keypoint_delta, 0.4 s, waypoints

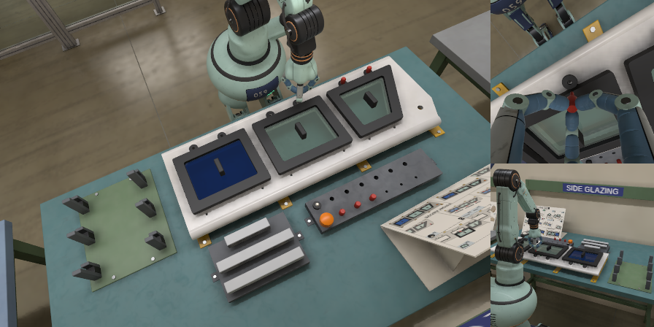R 89 751 639, 0 100 -1, 81 -1 -59, 10, tips 0 -13 132, 12 6 132, -11 6 132. Base. Camera 866, -10 88 47, 99 11 0

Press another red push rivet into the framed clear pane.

R496516508508500496491501508t500508495i488493491m512494491 B500500500
